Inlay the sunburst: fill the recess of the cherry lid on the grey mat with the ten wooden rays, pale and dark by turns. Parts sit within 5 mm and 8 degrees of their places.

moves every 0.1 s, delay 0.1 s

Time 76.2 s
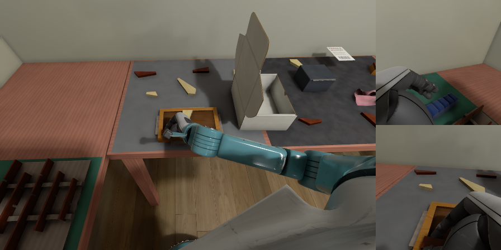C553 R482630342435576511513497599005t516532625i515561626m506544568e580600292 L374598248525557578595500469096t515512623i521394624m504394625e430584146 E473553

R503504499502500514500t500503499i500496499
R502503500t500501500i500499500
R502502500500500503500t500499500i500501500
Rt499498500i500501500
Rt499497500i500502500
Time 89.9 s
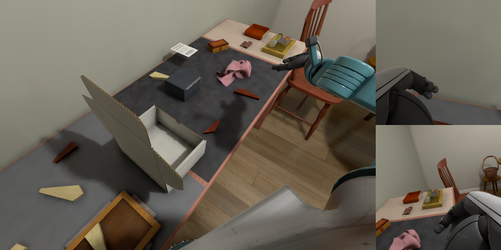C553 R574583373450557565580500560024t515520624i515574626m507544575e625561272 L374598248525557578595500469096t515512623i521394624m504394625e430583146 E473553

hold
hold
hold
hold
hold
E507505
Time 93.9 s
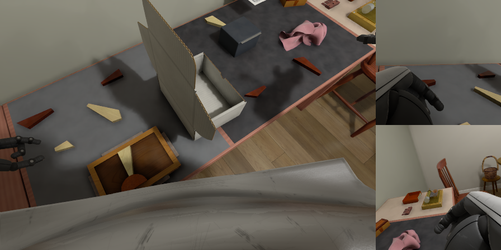C566 R615579347474557578595500532024t515520624i515574626m507544575e631557234 L395622286569561538548501412022t516480625i515431626m506456575e401581182 E491566

Lt500496500i500499500m500500499
Lt500491499i500504499m500500499
L504503502499500501500t499503501i499492502m500500502
L511507506498500503500
L517511510498500504500m500500501
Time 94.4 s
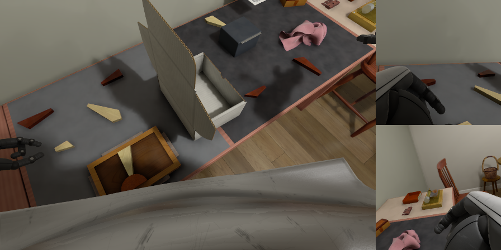C566 R615579347474557578595500532024t515520624i515574626m507544575e631557234 L396623287568563537547501412012t516473624i516435625m506457574e401581182 E491566

L519513511498500505500
L518514510497500505500
L514513507497500505500
L509510505498500504500
L505507503
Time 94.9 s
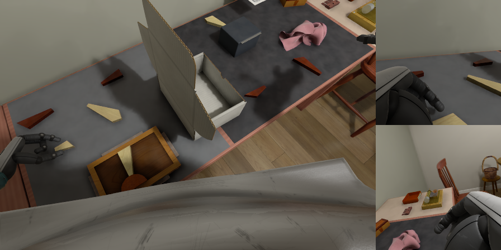C566 R615579347474557578595500532024t515520624i515574626m507544575e631557234 L404629291563570534547501412016t515476624i516432626m506456574e400582184 E491566

L503505501
L501503500
Lt499500500
Lt499497500i500504500
Lt499495500i500506500
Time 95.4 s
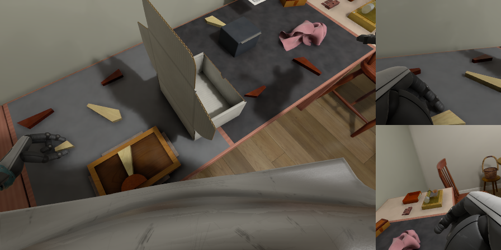C566 R615579347474557578595500532024t515520624i515574626m507544575e631557234 L405631292562571534547501412016t516475624i516432626m506456574e400583185 E491566

Li500507500
Lt499495500i500507500
Lt498495500i500507499
Lt499498499i500505498
Lt499495498i501507497m500500497
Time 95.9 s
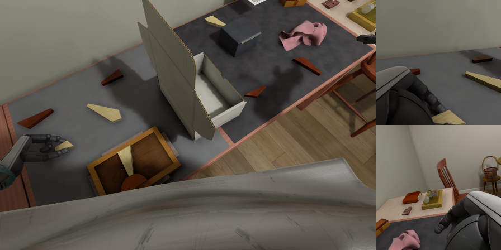C566 R615579347474557578595500532024t515520624i515574626m507544575e631557234 L405631292562571534547501412009t516471625i515438626m506457574e400583185 E491566

hold
Lm500500497
Li501505499m500500497
hold
Lm500500497
hold
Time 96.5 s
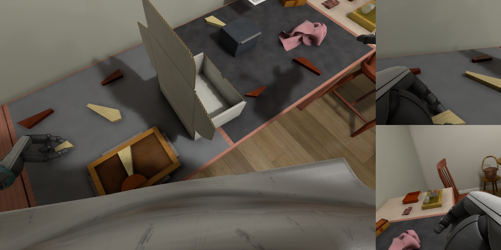C566 R615579347474557578595500532024t515520624i515574626m507544575e631557234 L405631292562571534547501412009t517471624i516439626m506456570e400583185 E491566

Lm500500497
L500500499
L500497499
L500493500t499496499
L500488500i500505499m500500501
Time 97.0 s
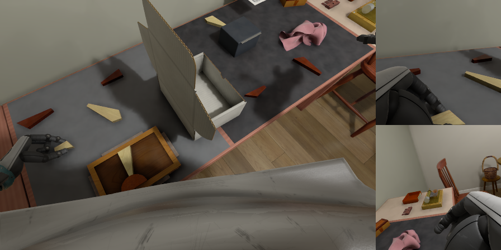C566 R615579347474557578595500532024t515520624i515574626m507544575e631557234 L405630292562571534547501412009t515471624i516439626m506456566e400582185 E491566

L500484500500504500500
L500483501500511500500
L500481503500517500500t501496499m500500501
L502479504500521499500
L504479503500523499500
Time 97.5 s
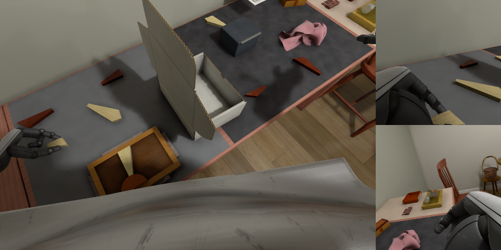C566 R615579347474557578595500532024t515520624i515574626m507544575e631557234 L406622292567571523531501405009t516472624i515439626m506456567e394578187 E491566

L506479503501523499500
L509481504501522499500
L512483505500522499500
L515486505499523499500
L518489505499523499500
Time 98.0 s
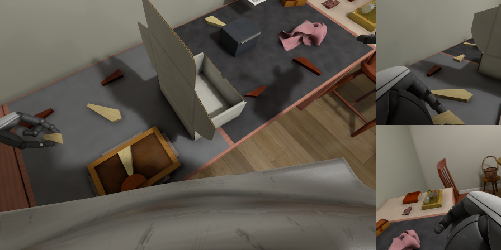C566 R615579347474557578595500532024t515520624i515574626m507544575e631557234 L411612293571570494491501400009t516472624i515439626m506456568e383574200 E491566

L520492505500522499500
L521495505500522499500
L521498505500522499500
L522500505500522499500
L523501504499522499500
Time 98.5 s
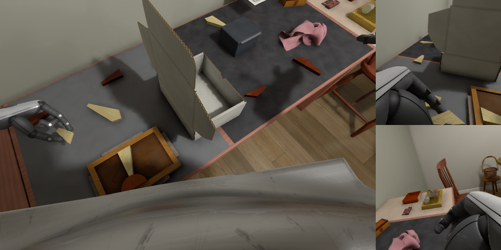C566 R615579347474557578595500532024t515520624i515574626m507544575e631557234 L421609294564568465452501413009t516472624i515439626m506456568e378575218 E491566

L523502503499522499500
L523502501500522499500
L523503499500522500500
L523503497500522500500
L523503496499522500500
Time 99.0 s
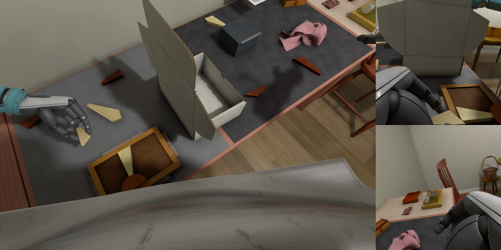C566 R615579347474557578595500532024t515520624i515574626m507544575e631557234 L432610294546567442421501439009t516472624i515439626m506456568e383581237 E491566

L522504494499522500500
L521504492500522500500
L521504491500522500500e510499525
L521504490500522500500e506493525
L519504488500522500500e505491524
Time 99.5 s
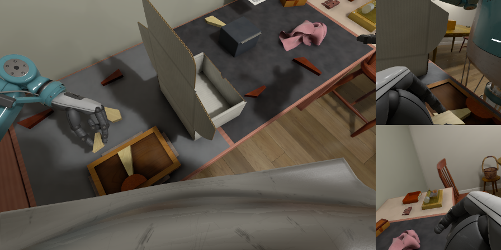C566 R615579347474557578595500532024t515520624i515574626m507544575e631557234 L443612289519567428403501475009t516472624i515439626m506456568e391583251 E491566

L519504487501522500500e507491523
L519505486501522500500e508492523
L518505485501522500500e509492523
L517504485501522499500e510492523
L516504484501522499500e512491523
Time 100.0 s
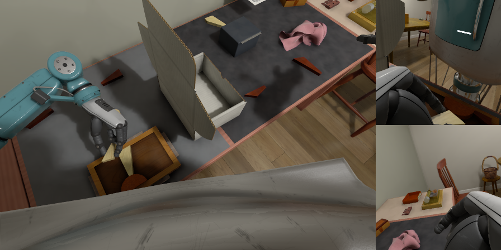C566 R615579347474557578595500532024t515520624i515574626m507544575e631557234 L452615281486568428402501519009t516472624i515439626m506456568e395578266 E491566

L516504483500522500500e513491523
L515504482501522500500e514491522
L513504481501522499500e516493519
L512503480501522499500e517494518
L509502479501522499500e516492518
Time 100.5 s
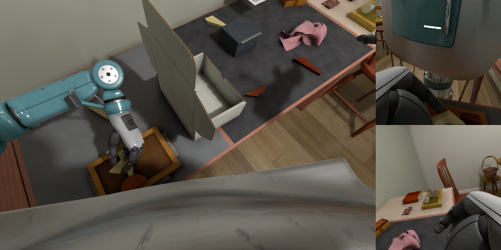C566 R615579347474557578595500532024t515520624i515574626m507544575e631557234 L458617273462569438415501553009t516472624i515439626m506456568e401575275 E491566

L504502478501522500500e513490517
L497500480500522499500e510489515
L490497483500522499500e507485514
L485497486500522499500e506481514
L483499487500522500500e507479515
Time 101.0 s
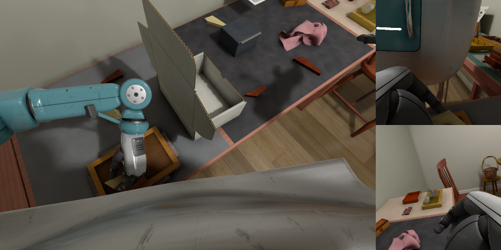C566 R615579347474557578595500532024t515520624i515574626m507544575e631557234 L456616264442570459444501583009t516472624i515439626m506456568e408569283 E491566

L485504488500522500500e510486513
L488510491500522499500e515491512
L491515493500520499500e519495511
L495515496500517500500
L498511498500512500500
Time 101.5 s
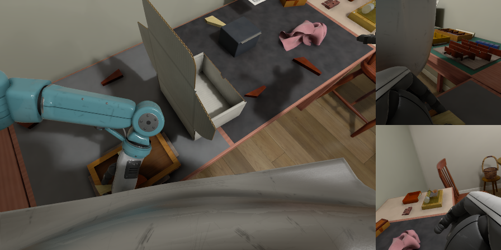C566 R615579347474557578595500532024t515520624i515574626m507544575e631557234 L449621260431571484479501598009t516472624i515439626m506456568e414562290 E491566

L500505499
hold
hold
hold
L501502501495499501500
L502505501489499501500
